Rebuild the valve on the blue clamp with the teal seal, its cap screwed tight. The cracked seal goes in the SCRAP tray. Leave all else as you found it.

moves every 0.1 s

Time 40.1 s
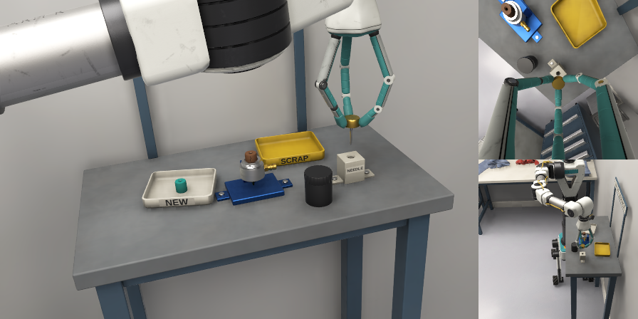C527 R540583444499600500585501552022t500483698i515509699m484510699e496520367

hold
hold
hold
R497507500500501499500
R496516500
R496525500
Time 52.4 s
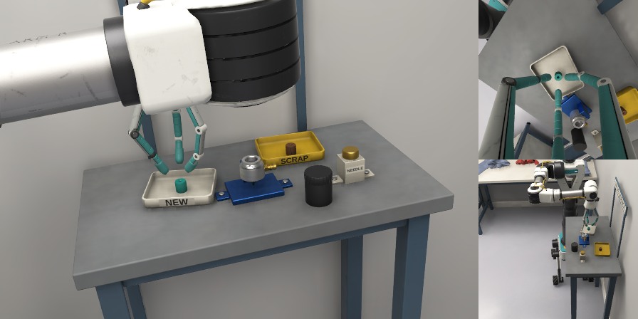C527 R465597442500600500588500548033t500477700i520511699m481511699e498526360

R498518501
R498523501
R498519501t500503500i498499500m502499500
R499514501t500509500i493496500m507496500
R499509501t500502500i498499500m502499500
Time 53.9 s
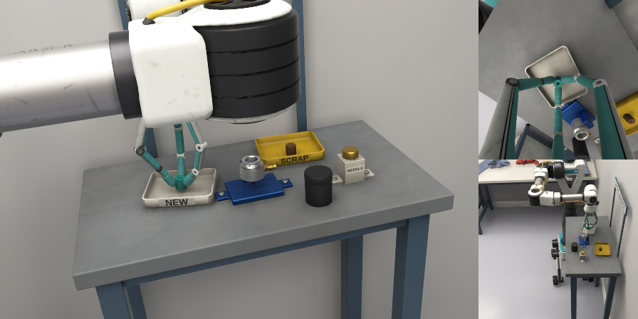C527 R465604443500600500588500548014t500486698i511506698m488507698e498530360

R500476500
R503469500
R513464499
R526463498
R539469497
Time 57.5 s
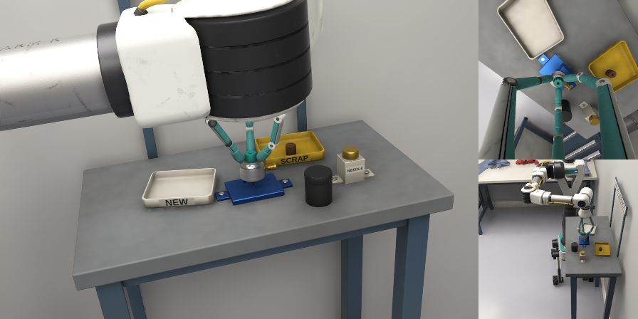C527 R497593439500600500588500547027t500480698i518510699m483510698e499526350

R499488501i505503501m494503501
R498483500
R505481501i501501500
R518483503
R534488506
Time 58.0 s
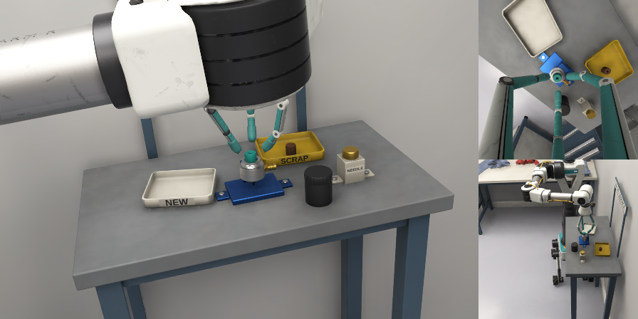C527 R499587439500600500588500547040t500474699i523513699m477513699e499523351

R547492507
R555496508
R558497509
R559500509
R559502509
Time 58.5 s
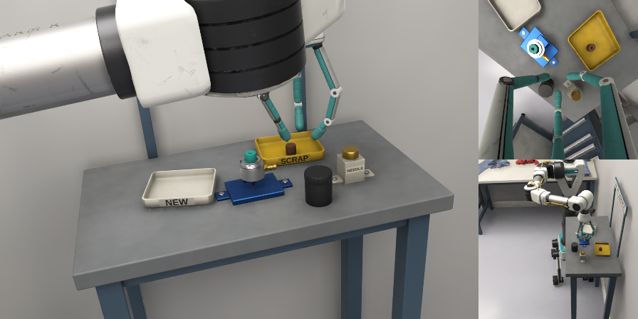C527 R521586442499600500588501547040t500474699i523513699m477513699e498522356

R555507508
R546512506
R533518504
R518522502
R507522501
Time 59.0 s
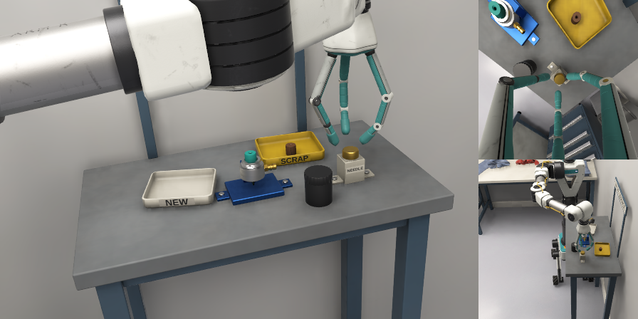C527 R539592444499600500588501547040t500474699i523513699m477513699e497525365

R501518501
R499513501t500505500i495497500m504498500
R498509500t500510500i491495500m508495500
R498506500t500504499i494497499m506497499
Rt500500501i499500500m501500500
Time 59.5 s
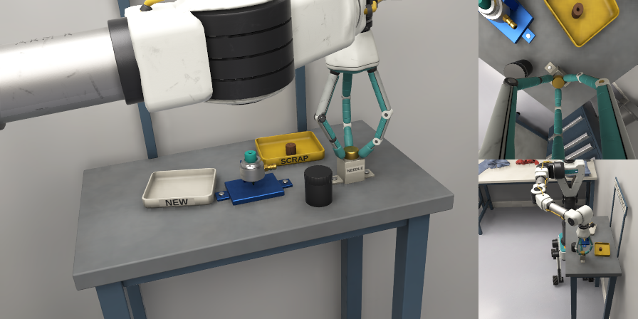C527 R540597444500600500588500547026t500481699i517510699m483510699e497528365

Rt500502499i497498499m502499499
Rt500510498i489493497m511494497
Rt500515495i481489493m518489493
Rt500516495i479488492m520488492
hold
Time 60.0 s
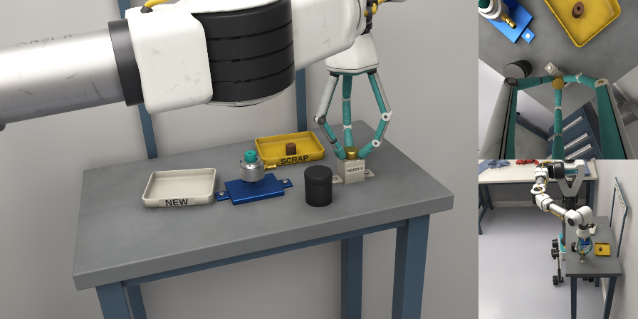C527 R540598444500600500588500547022t500482698i515509699m485509699e497528365

Ri481488492
hold
R498498501
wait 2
R498490500
R499482500
R499468500
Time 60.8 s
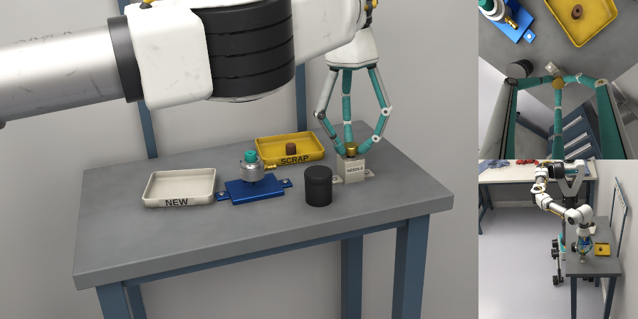C527 R540595444500600500588500547022t500482699i515509699m485509699e497527365

R497459500
R489456500
R479457498
R461466495
R446475493
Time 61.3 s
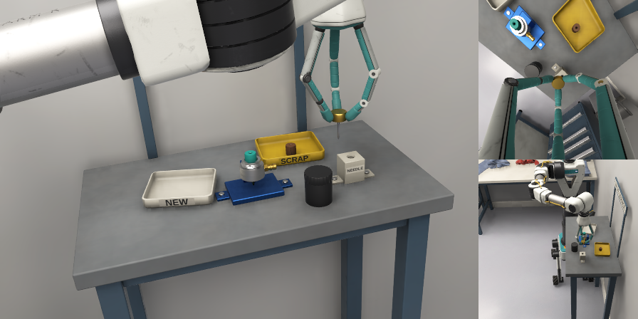C527 R532579443500600500588500547022t500482699i515509699m485509699e497519363

R434486492
R431492491
R432496491e503498480
R437499492
R446500493
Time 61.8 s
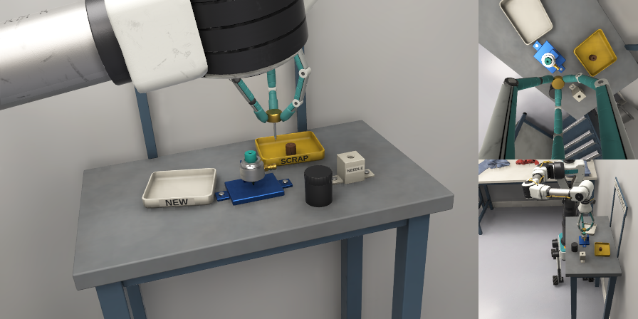C527 R506577440501600500588499547022t500482699i515509699m485509699e498517353

R458501495
R473500497
hold
hold
hold
hold
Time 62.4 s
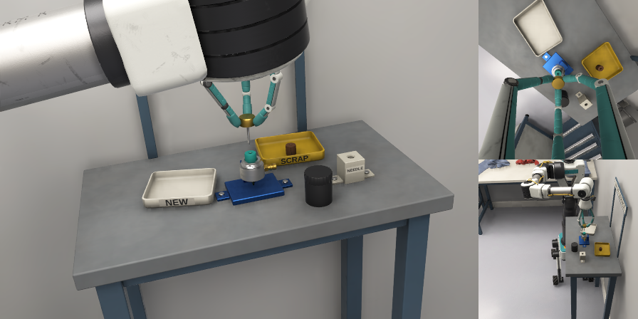C527 R497577439500600500588500547022t500482699i515509699m485509699e498517351

R499504501
R499509502
R499513501
R499513501
R499514500
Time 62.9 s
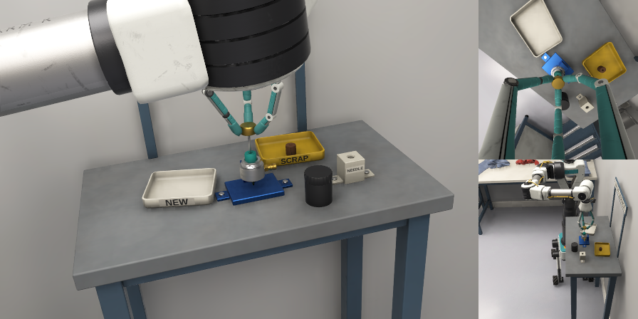C527 R497582439500600500588500547022t500482699i515509699m485509699e499519351

R498516500
R498518501
R499518501
R499515501
R499511500
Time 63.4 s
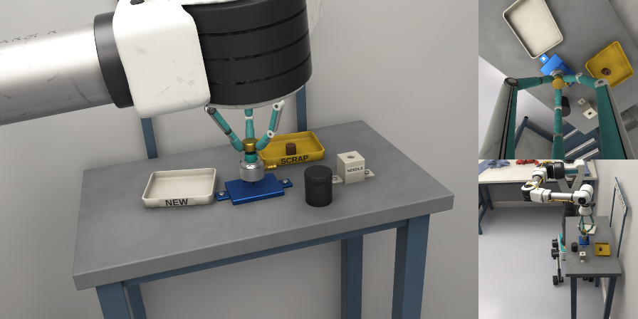C527 R497588439500600500588500547022t500482699i515509699m485509699e499523351

hold
hold
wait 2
R498499501500501500500t500507498i490494497m510494497
R498499501500502500500t500501500i500500501m500500501
Rt500499500i501500500m499500500
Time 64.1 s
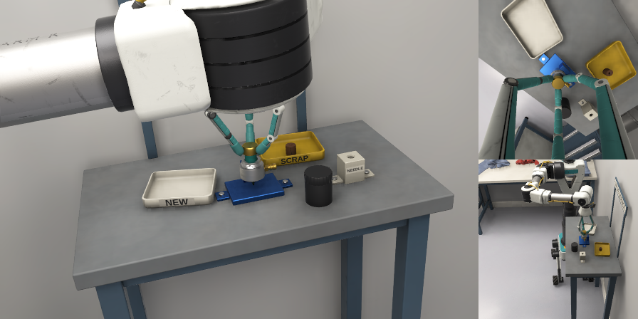C527 R497590439500600500589500546024t500482699i515509699m484510699e499524351

Rt500498500i501500500m499501500
Rt500498500i501501499m499501499
Rt500498500i502501500m498501500
Rt500496500i505503500m496502500
Rt500496500
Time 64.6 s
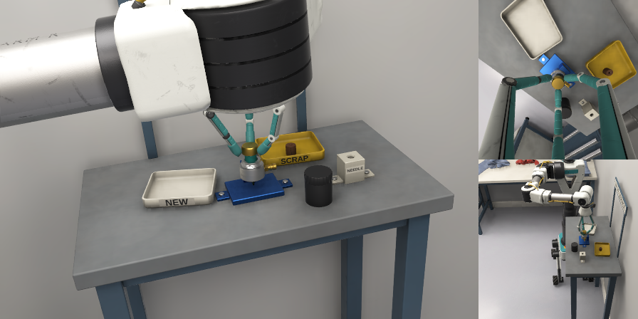C527 R497590439500600500589500545031t500478699i518511699m481511699e499524351

Rt500498500i502501500m499501500
R499497500t500494500i505503500m495503500
R499493500499500500500t500491500i508504500m492504500
R499487500
R499482501
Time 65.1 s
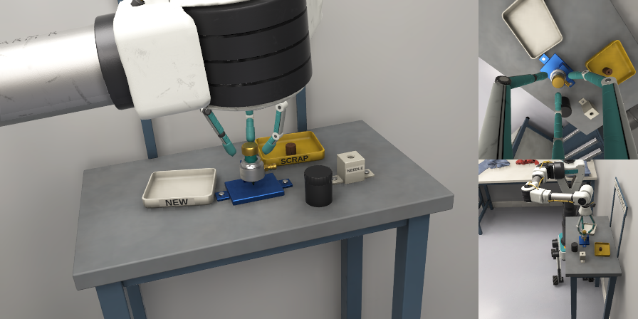C527 R497588439500600500589500545052t500467699i528516699m472516699e499523351

R508481497
R521483492
R537488485
R549494479
R554500477
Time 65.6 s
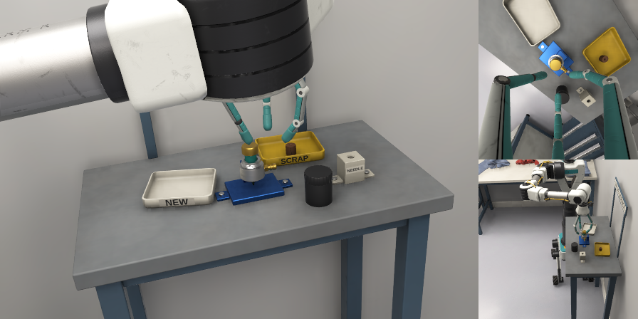C527 R507583435500600499589501545054t500467699i529517699m471516699e499521348

R552507478
R541514483
R528519488
R515517494
hold
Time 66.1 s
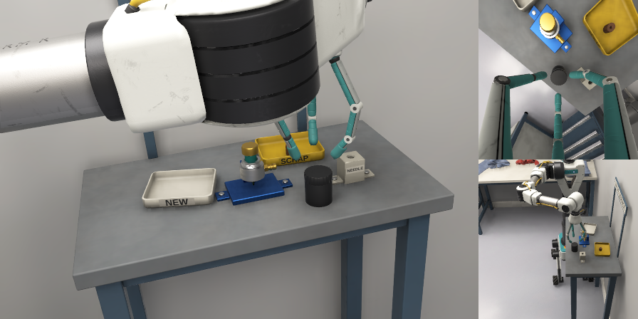C527 R523588428499600499589501545054t500467699i529517699m471516699e499524343

hold
hold
hold
R498510500501500500500
R498520500
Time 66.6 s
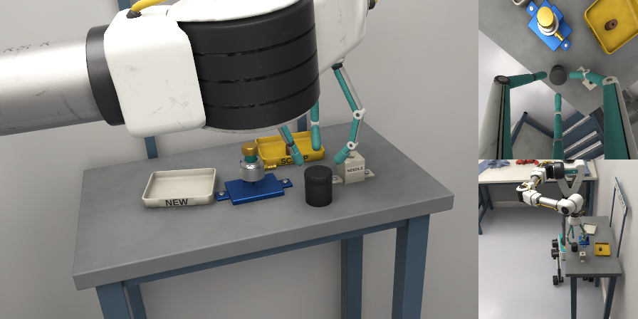C527 R524591428500600500589500545054t500467699i529517699m471516699e499524343

R498525500
R499521501t500502500i498499500m502499500
R498515501t500507500i496498500m507496500
R498509501t500509500i496498500m504498500
R499505500t500504500i496498500m504498500
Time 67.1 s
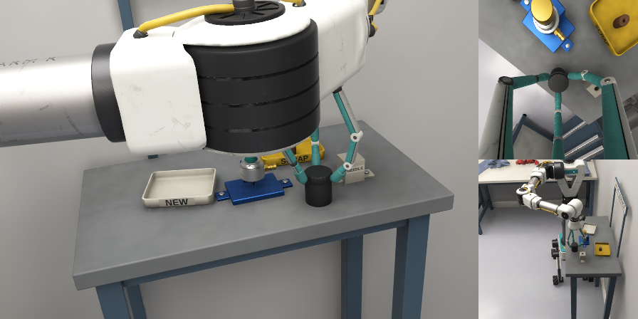C527 R523599428500600500589500545043t500474699i525515699m476514699e500529342

Rt500499500i496498500m504498500
Rt500500501i499499500m501500500
Rt500512497i485491496m514492496
R498499501t500525492i471484489m528484489
Rt500531489i462478483m538479483
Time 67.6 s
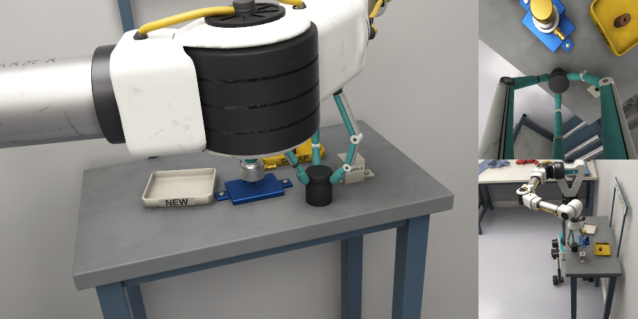C527 R523599428500600500589500545037t500477698i522513699m478513699e500529342

R498494501t500526491i465480485m535480485
R499486501t500524492i466480485m534480485
R498474501500496499500t500523492i467481486m532481486
R497463501500488499500m533481486
R492454503500481499500m533482486
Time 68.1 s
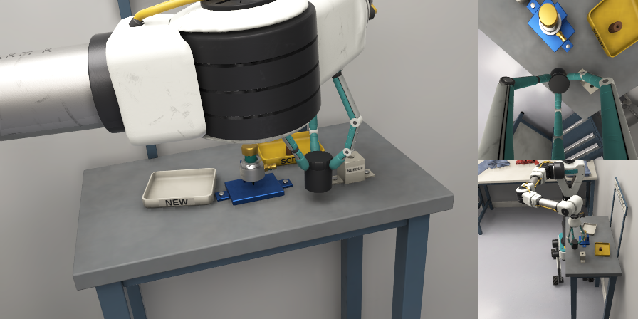C527 R523593428500600500587500549037t500477698i522514699m478513699e500526342

R485447506500477500500
R474448511499475500500
R460457516499475500500i466480485m534481485e497478514
R451472520499475500500e497484515
R447485521500475500500
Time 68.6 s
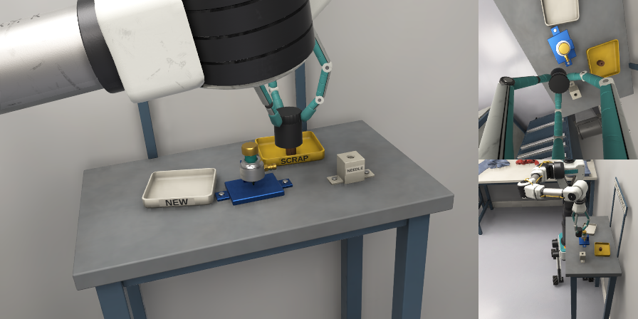C527 R510574433500600500563500578037t500477698i522513699m478513699e499517346

R451495520500475500500
R459499517500475500500
R470500513500479500500
hold
hold
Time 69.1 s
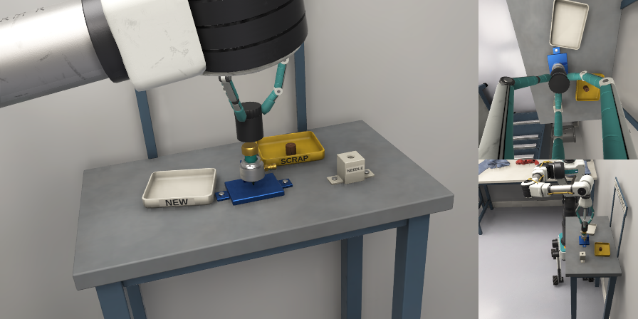C527 R497574439501600500538500592037t500477698i522513699m478513699e498516352

Ri465480484m535481485
hold
hold
R498506499500500501500
R498514498
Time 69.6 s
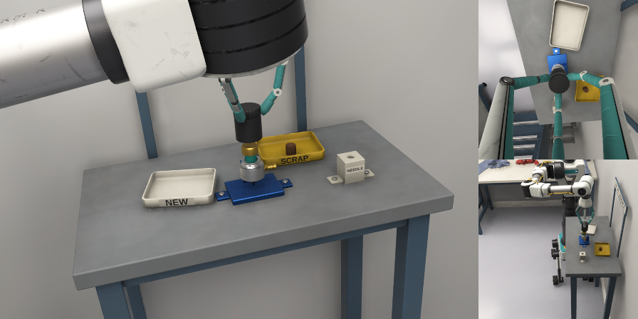C527 R497575439500600500538500593037t500477698i522513699m478513699e498516351

R498521498
R498524499
R498521500t500524492i464481484m536481484
R498517500
R499512500
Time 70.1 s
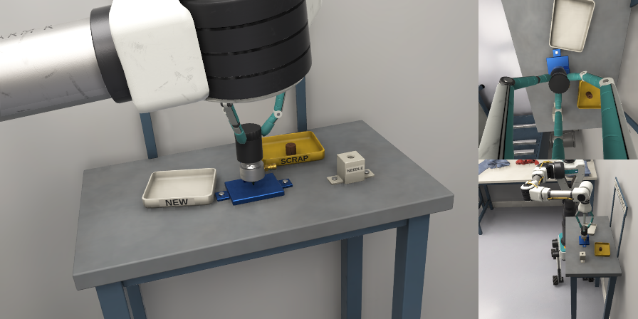C527 R497584439499600500538500593037t500477698i522514699m478513699e499521350

R499508500
Rt500523493m536482485
hold
R498500500i465481485m535483486
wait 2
R498500500499513500500
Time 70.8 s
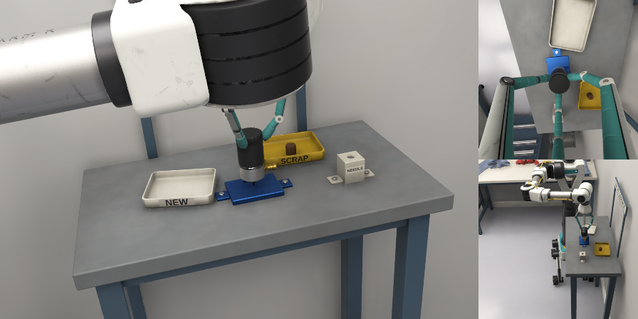C527 R497585439500600501538500593037t500478698i522514699m478513699e499522350

R498500500499528500500
R498500500499546500500
R498500500499558500500
R499500500499565500500t500522493i465482485m535481485
R499500500499568500500e500497498
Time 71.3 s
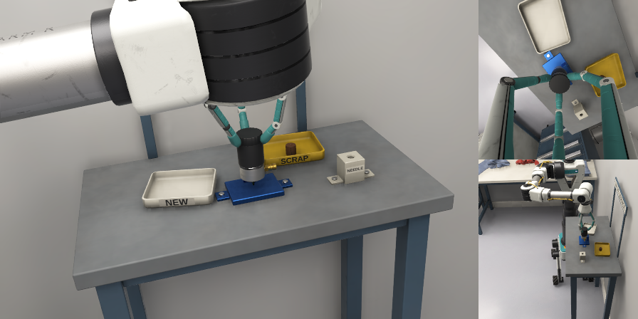C527 R497585439500600500583500555037t500478698i523513699m479515699e499522350

R499500500500569500500
R499500500500570500500i462483484m535480485
R499500500499570500500t500523492i460482483m535479484
R500500499499570500500i461483484
R500500499499570500500
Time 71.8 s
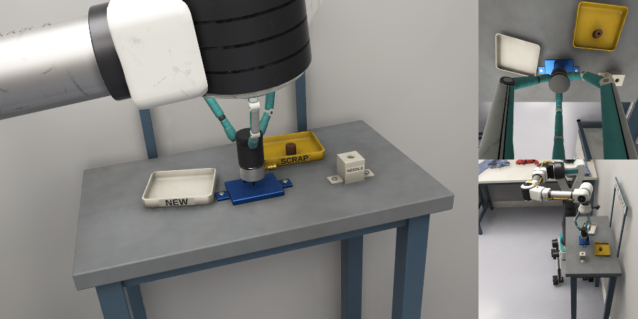C527 R497585439500600500596500471037t500477698i524513699m480514698e499520350

R500500499499570500500t500524492i460483483e499494498
R499500498500570500500t500526492i458483482m536480484
R499500498500570500500t500527491i457483481m537480483
R499500498499570500500
R499500498499569501500i458483482
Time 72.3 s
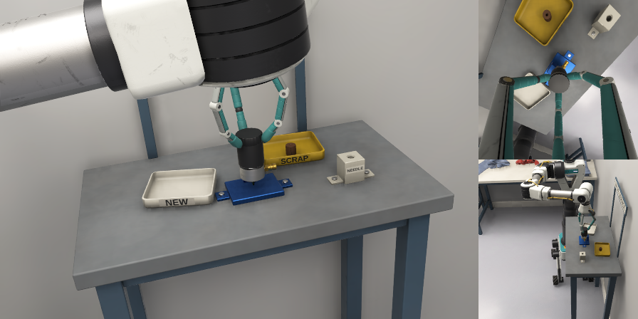C527 R497585439500600500520500402037t500476698i523512698m479513698e499518350

R499500498499569500500i458484482
R498500497499570500500
R498500497499570500500
R498500497499570500500
R498500498499570500500e499493500
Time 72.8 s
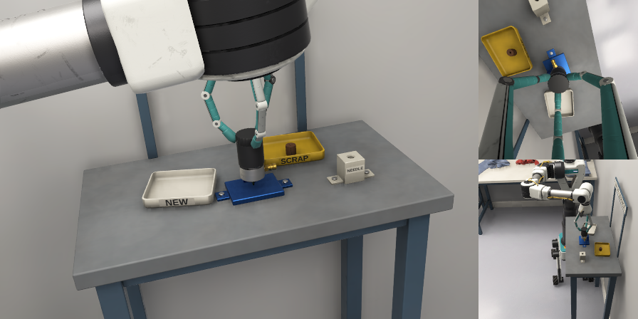C527 R497585439500600500430500428037t500476698i522513698m478511698e498517350

R497500498499570500500
R497500498499569500500
R497500498499569500500t500528491i461483483m540483483
R497500498500569500500
R497500499500570500500
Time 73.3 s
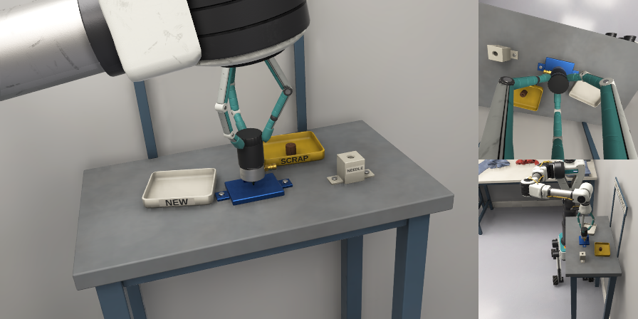C527 R497585439500600500402500517037t500476698i520514698m477511698e498514349

R497500499500570500500i462481483m541484483
R497500499499570501500
R497500500499569501500
R497500500499565500500t500520494i471484488m532487488e498491501
R497500500499547500500t500506498i490494497m511495497
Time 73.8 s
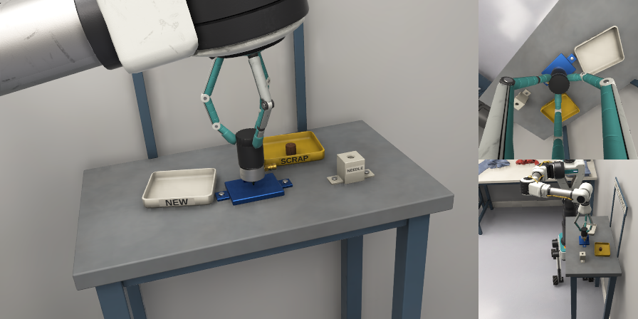C527 R497586438500600500458500591037t500477698i521514698m477513698e498512349

R497500500499522500500t500499500i500500501m499500500
R498500500500488500500t500498500i501500500m499500500
R498500501500460500500t500498500i501501500m499500500
R498499501500441500500t500498500i502501499m499501500
R498498501500434500500t500498500i502501500
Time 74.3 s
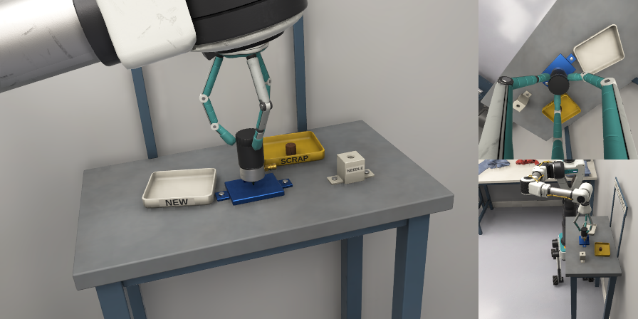C527 R497586438500600500445500584043t500474698i523516698m473514699e497511350

R499498501500431500500
R499499501500431500500
R499499501500431500500
R499499501500431500500m501499500
R498499501500431500500
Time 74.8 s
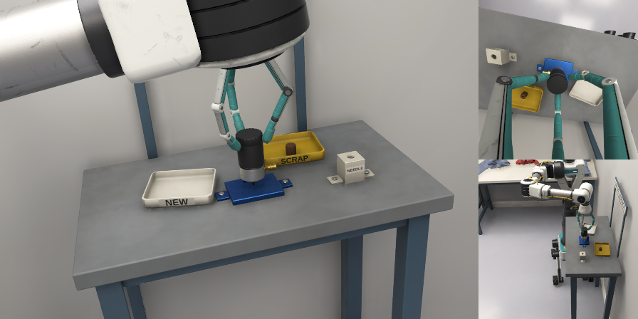C527 R497586438500600500400500502046t500472698i524516698m473514699e498515350

R498499501500431500500
R498499501500431500500
R499498501501431500500
R499498502501431500500
R499499501501431500500t500502500
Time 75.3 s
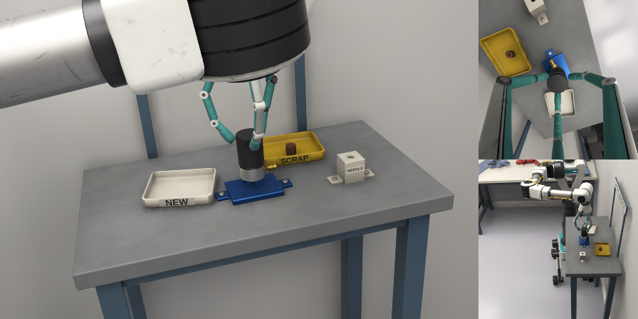C527 R497585439499600500442500418046t500471698i524516698m474514699e498517350

R498499501500431500500
R498499501500430500500t500502499
R499498501500430500500t500502499
R499499500500431500500e501503498
R499499500500431500500
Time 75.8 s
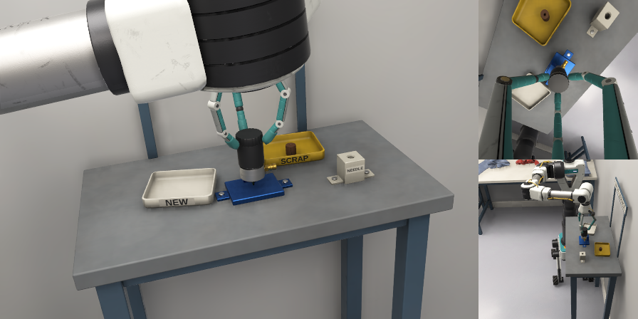C527 R497585439499600500536500407045t500473698i524516698m474514699e499519351

R499499500500431500500
R499498501500431500500
R499498501500431500500
R499499501501431500500
R499499501500434500500t500497502i500498501m501501501
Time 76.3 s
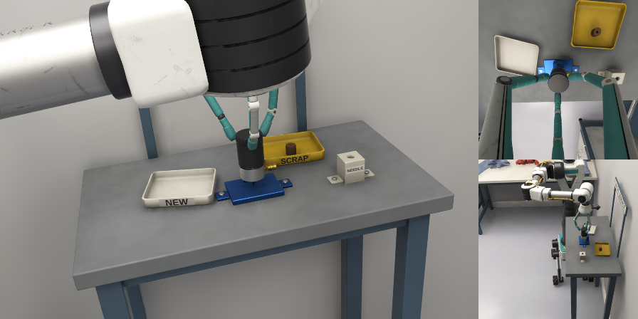C527 R497585439500600500598500478045t500473698i524516698m474514699e499521351

R499499500500452500500t500496502i498497501m503499501
R498499500500472500500i498497501m504499501
Ri496497500m504498500
R498499501500496500500t500505499i495496498m505498498
Rt500515496i483489494m517491494
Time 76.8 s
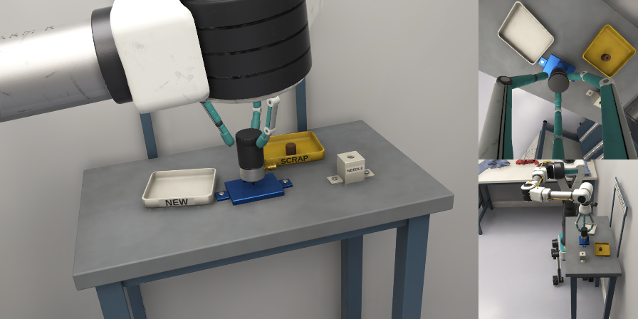C527 R497585439500600500598500521043t500470699i523515700m477513699e499522351

Rt500525492i470481487m530483488
Rt500529490i461477482m538479483
Rt500527491
R499498501500512500500m538479483
R499498500500533500500e500497497
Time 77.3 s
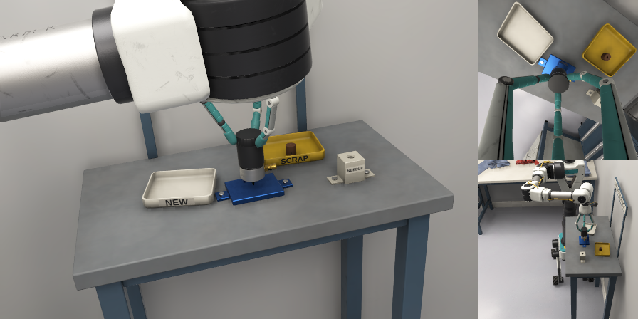C527 R497585439500600500599500516037t500476698i522513699m478512699e499522351

R499498500500553500500
R498498500500564500500
R498498501500568500500
R498498501500569500500
R499498501499570500500
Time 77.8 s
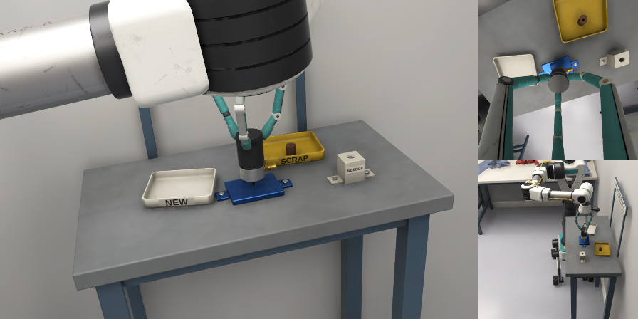C527 R497585439500600500574500433037t500476698i522513699m479512699e499520351

R499498501499570500500
R499498500499570500500i461479483m538480483e499493500
R499498500500570499500
R499498500500570499500
R498499500500570499500
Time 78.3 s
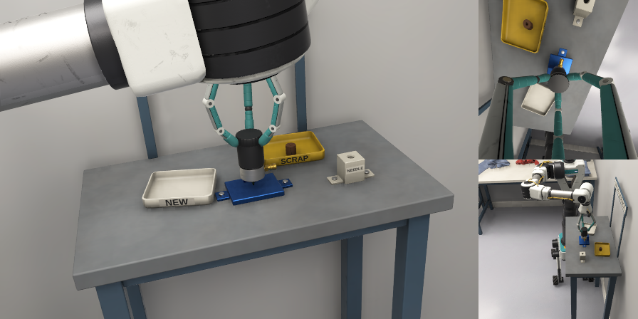C527 R497585439500600500494500400037t500476698i522513699m479512699e498518351

R499499500500570500500
R498498500500570500500i460480482
R498498500500570500500
R498498500499570500500
R498498500499570500500
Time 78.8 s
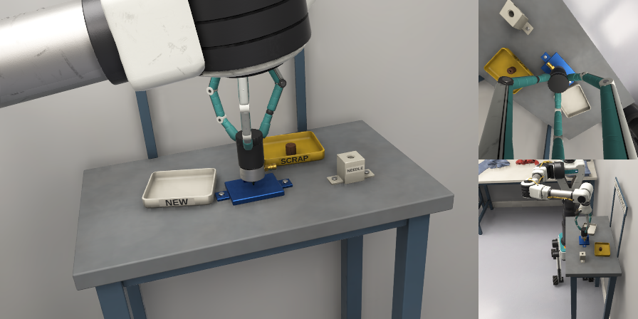C527 R497586439500600500409500459037t500475698i521514699m478512699e498516350

R498498500499570500500
R498498500500570500500e499492499
R498498500500570500500
R498498500500570500500i462478482m539481482
R498498500499569500500
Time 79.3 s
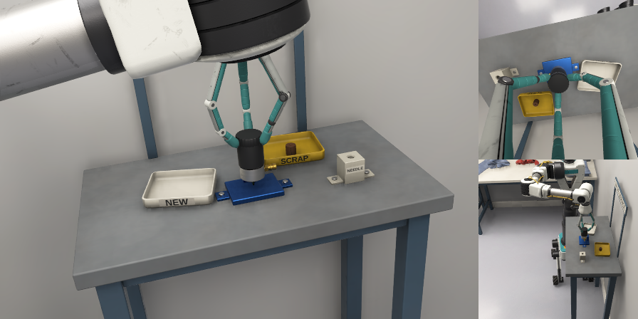C527 R497586439500600500416500554037t500476698i521514699m478512699e498513350

R498498500499569500500
R498498500499570500500
R498498500500558500500t500513496i480489493m521490493
R498498500500536500500t500499500i500500501m500500501
R498498500500504500500i501500500m499500500
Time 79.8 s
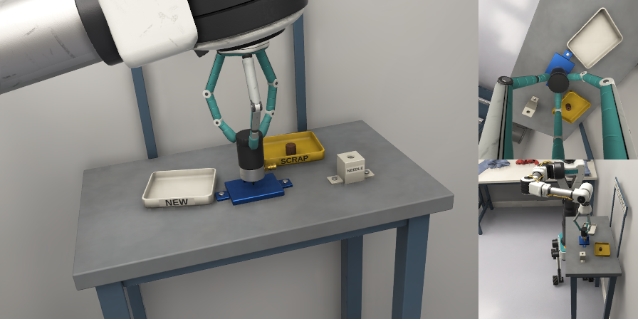C527 R497585439500600500478500598040t500474698i523515700m477513699e497511350

R498499501500472500500t500499500i501501500m499500500
R498499501500449500500t500499500i501501499m499500499
R498499501500437500500t500498500i502501500m500502500
R499499501500433500500t500498500
R499499501500431500500m500501500
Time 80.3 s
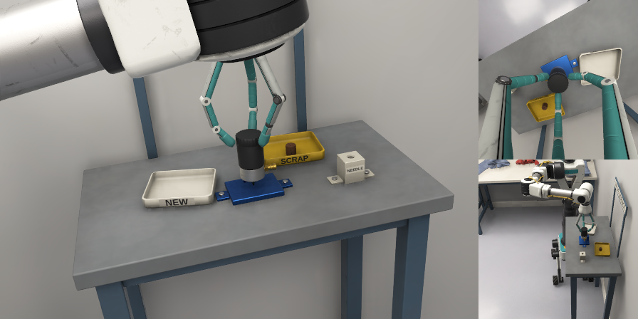C527 R497585439499600500419500558045t500471698i525516699m475514699e498513350

R499499501500431500500t500501500m499500500e501506499
R499499501500431500500t500499501i502500500m498501500
R498499500501431500500t500498501
R498499500501431500500i502500500
R499499500501431500500m499501500
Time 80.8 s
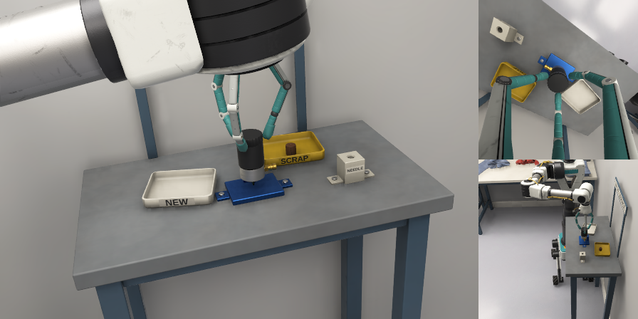C527 R497585439499600500403499474049t500470699i527516699m473515699e498516350

R499499500500432500500t500499500
R499499501500432499500
R499499501500432499500
R498499501500431500500
R498499500500431500500e500502499
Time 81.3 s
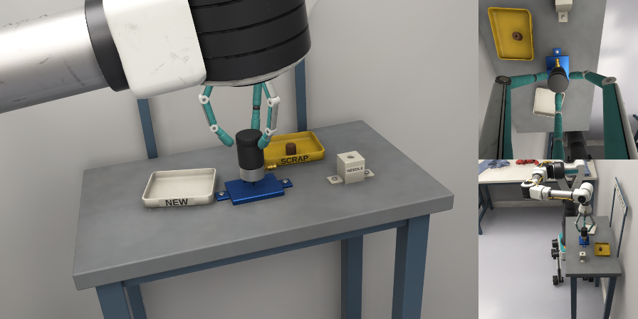C527 R497585439500600499476499403050t500469699i527516699m473516699e499518351

R498499501500431500500
R499499501501431500500
R499500500500431500500
R499499500500431500500
R499499500500432500500
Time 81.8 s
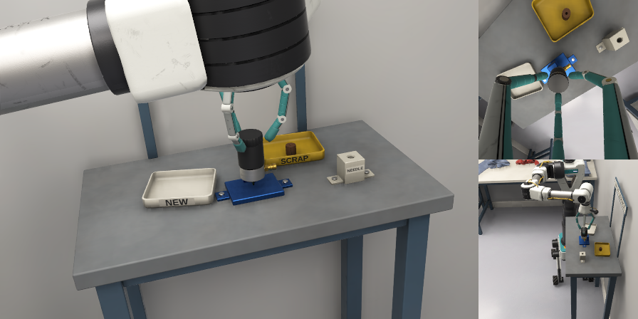C527 R497585439500600500567500426050t500469699i527516699m473516699e499519351

R498499501500432500500
R498499501500431500500
R499499501500431500500
R499499501500442500500t500504500i496497500m504498500
R499499500500462500500
